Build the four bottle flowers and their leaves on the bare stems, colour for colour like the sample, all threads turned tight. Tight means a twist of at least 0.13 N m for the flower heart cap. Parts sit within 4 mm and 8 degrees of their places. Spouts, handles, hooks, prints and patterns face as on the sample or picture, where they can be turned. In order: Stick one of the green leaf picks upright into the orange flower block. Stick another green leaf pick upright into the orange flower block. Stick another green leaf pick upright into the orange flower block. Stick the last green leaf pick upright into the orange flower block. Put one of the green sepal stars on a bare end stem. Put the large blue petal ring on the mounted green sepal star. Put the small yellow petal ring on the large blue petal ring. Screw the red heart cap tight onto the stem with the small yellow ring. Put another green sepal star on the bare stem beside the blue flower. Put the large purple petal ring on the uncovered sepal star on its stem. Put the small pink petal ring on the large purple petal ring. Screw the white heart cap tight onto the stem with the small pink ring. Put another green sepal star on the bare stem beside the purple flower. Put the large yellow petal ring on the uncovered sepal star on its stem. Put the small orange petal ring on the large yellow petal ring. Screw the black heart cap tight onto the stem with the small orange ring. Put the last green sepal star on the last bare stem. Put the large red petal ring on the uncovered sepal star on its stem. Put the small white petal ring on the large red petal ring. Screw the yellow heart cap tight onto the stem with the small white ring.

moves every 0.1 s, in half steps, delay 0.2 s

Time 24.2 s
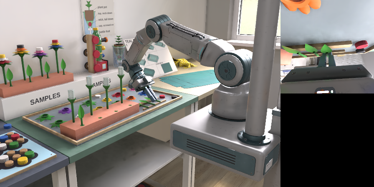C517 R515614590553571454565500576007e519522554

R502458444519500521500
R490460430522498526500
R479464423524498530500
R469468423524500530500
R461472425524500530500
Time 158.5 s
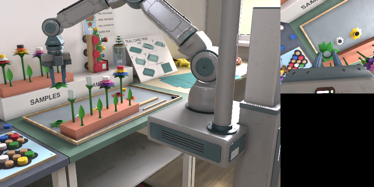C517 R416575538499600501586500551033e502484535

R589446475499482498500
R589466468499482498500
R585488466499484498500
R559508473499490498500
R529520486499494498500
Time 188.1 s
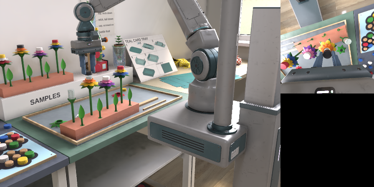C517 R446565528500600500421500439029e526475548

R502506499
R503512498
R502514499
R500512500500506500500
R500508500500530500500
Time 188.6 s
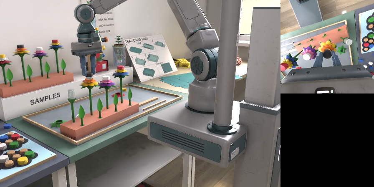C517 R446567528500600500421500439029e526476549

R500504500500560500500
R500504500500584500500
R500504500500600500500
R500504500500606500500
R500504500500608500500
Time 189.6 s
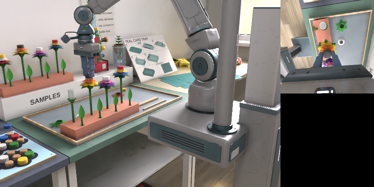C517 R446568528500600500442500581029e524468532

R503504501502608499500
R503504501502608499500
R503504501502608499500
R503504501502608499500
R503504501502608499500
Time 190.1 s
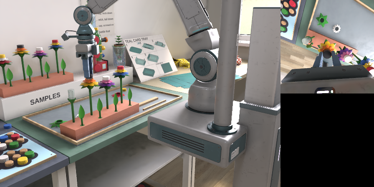C517 R446568528499600500537501593029e523467525

R503504501502608499500
R503504501502606499500
R503504501502606499500
R503504501501608497500
R504504499501608497500
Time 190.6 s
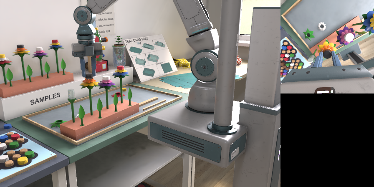C517 R446568528499600500598501519029e522466519

R503504498501608497500
R503504498501608497500
R503504498501608497500
R502504499501608497500e493502490
R502504499501606497500
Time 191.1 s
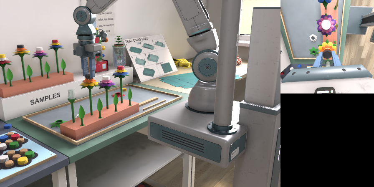C517 R446568528499600500568501427029e521465514

R502504499499594498500
R502504499500574500500
R502504499500544500500
hold
hold
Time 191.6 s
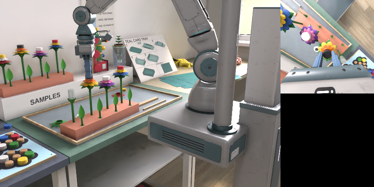C517 R446568528500600500500500400029e521465511

hold
R502500499499500498510
R502498499499496498508
R502496499500470500500
R500496500500440500500
R500500500500416500500
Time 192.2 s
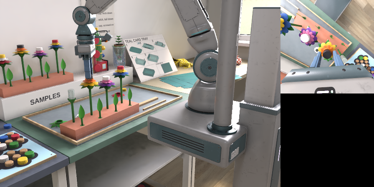C517 R446568528500600500504500400037e521465512

R500502500498402501500
R500500500498394501500
R501498502500392500500
R500500500500394500500
R500500500497394499500
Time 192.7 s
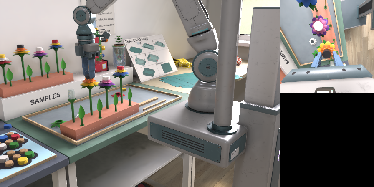C517 R446568528500600500579500438037e522465515

R500500500497392499500
R501500502500392500500e504502524
R500500500500394500500
R500500500498394501500
R500500500498392501500
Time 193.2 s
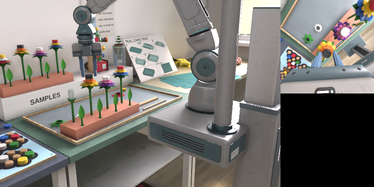C517 R446568528500600501594500534037e523466520

R500500500500394500500
R500500500500394500500
R500500500499392498500
R501500502499392498500
R500500500500394500500e504508531
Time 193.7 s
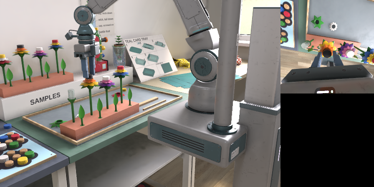C517 R446568528500600500521500598037e524467526

R500500500498394501500
R501500502498394501500
R500500500500394500500
R500500500500392500500
R500500500499392498500
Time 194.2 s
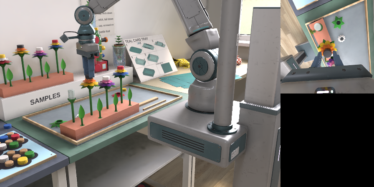C517 R446568528500600500428500570037e525469534

R500500500499394498500
R500500500498394501500
R500500500498394501500e505522544
R500500500500392500500
R500500500500392500500
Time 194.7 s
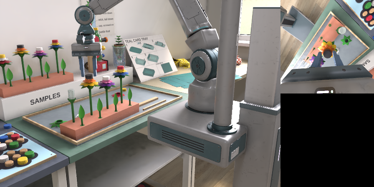C517 R446568528500600500403500476037e525473544

R500500500500394500500
R501500502499396498500
R500500500499408498500
R500500500498428501500
R502500499498458501500
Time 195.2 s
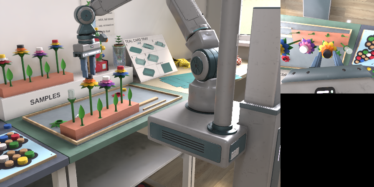C517 R446568528501600500468500405037e525481555

hold
hold
R500500500500500500487
hold
hold
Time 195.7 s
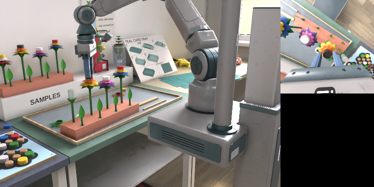C517 R446568528500600500493500400037e525483558

hold
hold
R500500500500502500493
R500500500500502500504
hold
hold
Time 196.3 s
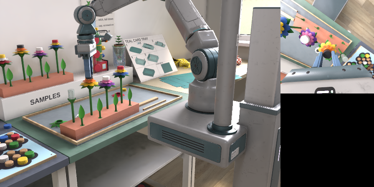C517 R446568528500600500493500400028e525483558

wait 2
R500500500502528499500
R500500500502562499500
R500500500503584501500e501476468
R500500500503596501500
R500500500502602499500
R501500502502604499500
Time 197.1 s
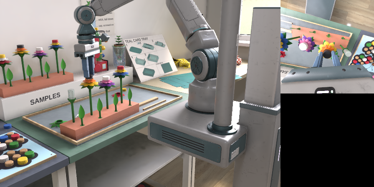C517 R446568528500600500447500415029e526478551

R501502502502602499500
R501502502502602499500
R501502502502604499500
R501502502502604499500
R504502502502602499500
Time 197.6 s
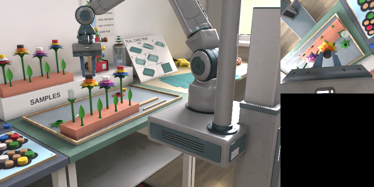C517 R446568528499600499400499497029e525471539

R504502502502602499500
R504502502501602497500
R504502502501604497500
R504502499501604497500
R504502499501602497500e494496480
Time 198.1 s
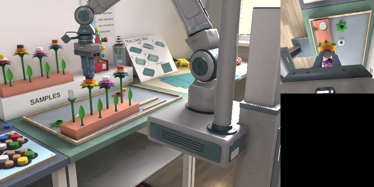C517 R446568528499600499441500581029e524468530

R504502499501602497500
R504502499501602497500
R504502499501602497500
R504502499501604497500
R504502499501604497500
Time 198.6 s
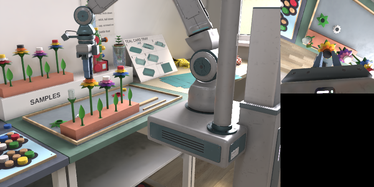C517 R446568528499600500543500590029e523466524

R503502498502602499500
R503502498502602499500
R503502498501602497500
R503502498501602497500
R502502496499602498500
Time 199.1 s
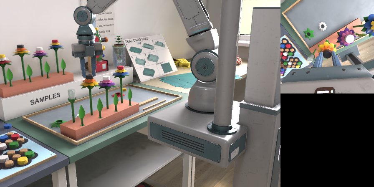C517 R446568528499600500597501524029e522466518

R502502496499604498500
R502502496501604497500
R501502497502602499500e496500491
R501502497500600500500
R501502497500588500500
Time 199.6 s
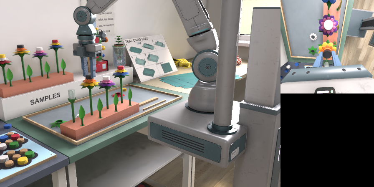C517 R446568528500600501567500426029e521465514

R499500498500570500500
R499500498500550500500
R502500499500536500500
R504500499499522498500
R503502498499512498500
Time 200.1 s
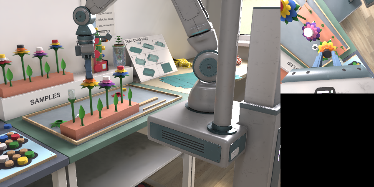C517 R446568528499600500515500401029e521465512

hold
hold
R502500499501510497500
R502500499500518500500
R502500499500512500500
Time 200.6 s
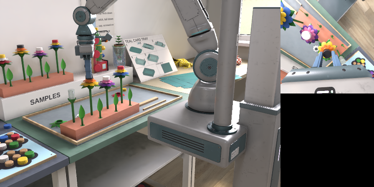C517 R446568528500600500509500400029e520465511

hold
hold
R502502499500514500490
R502502499500526500500
R502500499500522500500
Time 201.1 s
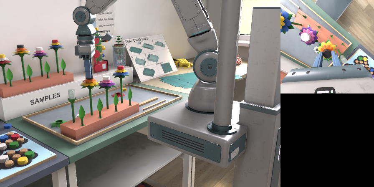C517 R446568528500600500499500400029e520465511

R502500499499512498500e496500491
hold
R500500500500504500500
hold
hold
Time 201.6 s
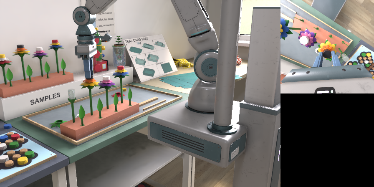C517 R446568528500600500489500401028e520465510

R500500500500502500516
hold
hold
R500500500500502500500
R500494500
R497482502
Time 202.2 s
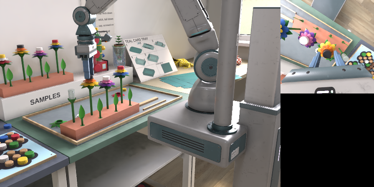C517 R446568528500600500489500401044e520465510

R484480505500496500500
R466492510500486500500
R444516510500478500500
R432542509500472500500
R428562504500468500500
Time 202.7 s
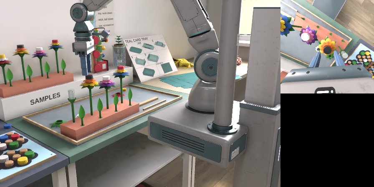C517 R441566529500600500495500400044e515468511

R430572503500468500500
R436576501500468500500
R440580499498468501500
R444582498499468503500
R450586499499468503500
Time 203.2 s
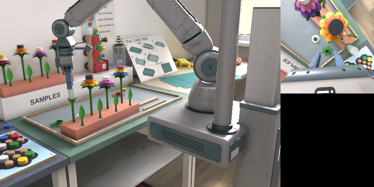C517 R421586530501600500527500404044e495483516

R460584497500470500500
R470582498500472500500
R482568498499478503500
R493548500
R498528501
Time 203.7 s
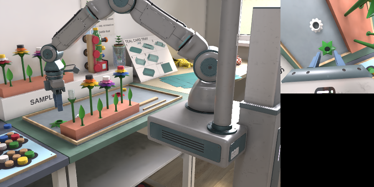C517 R411607529501600500551499414044e482499519

R500514500500500500500
R500506500
hold
hold
hold
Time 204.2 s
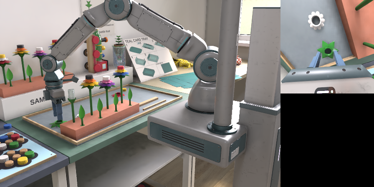C517 R410613529500600500553500415044e480502519

hold
hold
R503520498
R504536495
R502528496
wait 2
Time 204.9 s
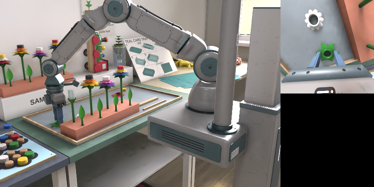C517 R411618529500600500553500415044e479504519

R500500500500500500486
hold
hold
hold
R500498500
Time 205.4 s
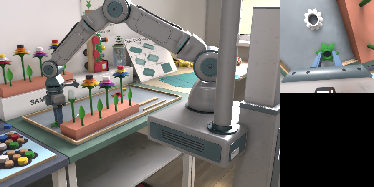C517 R411618529500600500553500415033e479504519

R500486500
R500470500e512484504
R500442500e521468503
R502420499500502500500e527458497
R505408497e533450493
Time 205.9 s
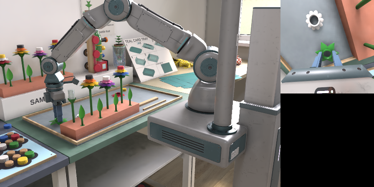C517 R411611529500600500553500415033e481500519

R509404492500502500500e537450490
R512402490
R518404484500502500500
R524408478
R531414470502502499500
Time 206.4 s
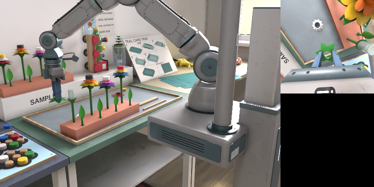C517 R414585526500600500551500414033e492486516

R542426458
R554444451499502498500
R561476446499502498500
R555506450
R536524464500502500500
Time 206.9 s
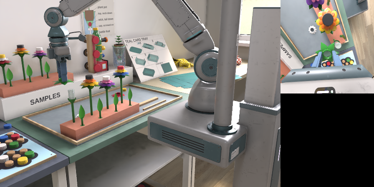C517 R428568513500600500550500413033e506473509

R518526484
R505520497
R502514499
R500508500
R501504502
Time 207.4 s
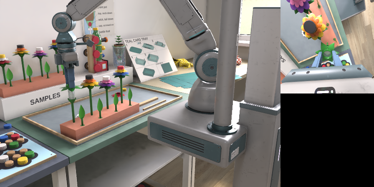C517 R431573510500600500549500413033e508472507

hold
R500500500
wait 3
R500508500
R500516500
R500528500
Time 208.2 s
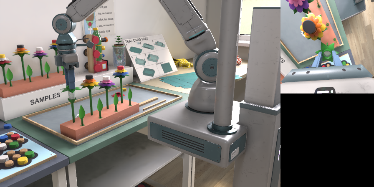C517 R431574510500600500549500413033e508472507

R502536499
R500536500
R501530502
R501518502
hold
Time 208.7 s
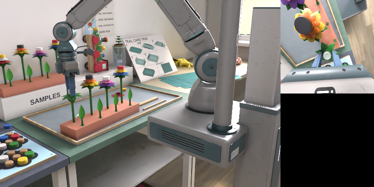C517 R431582509500600500549500413033e504475507

hold
R500500500500500500512
hold
hold
hold
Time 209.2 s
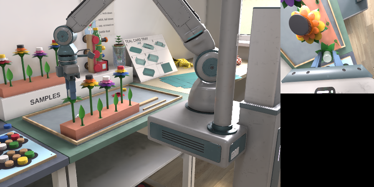C517 R431584510500600500549500413045e504475507

R500496500
R500482500
R500466500
R499450506500498500500
R495444518500494500500e520488513
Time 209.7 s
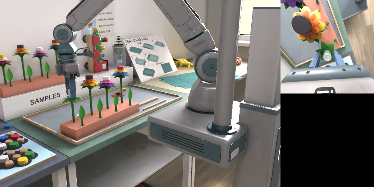C517 R431580509500600500549500413045e505474507

R492450546500486500500
R490464576500476500500
R497480595499472498500
R509492602499470498500
R517500603498470501500
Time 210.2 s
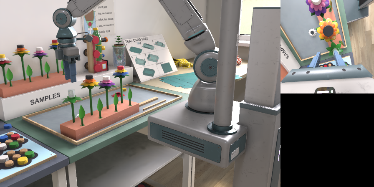C517 R430569525500600500562500422045e509472514

R522504603498472501500
R523508602500472500500
R523512602500470500500
R528516601500470500500
R529518600500470500500
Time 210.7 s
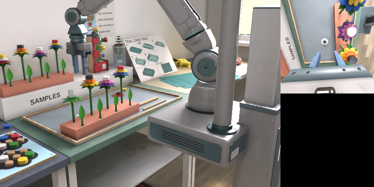C517 R436571556500600500583500445045e510474527

R528520598500470500500
R530522597500472500500
R532524596500472500500e511520557
R532526596501470502500
R534530597501470502500
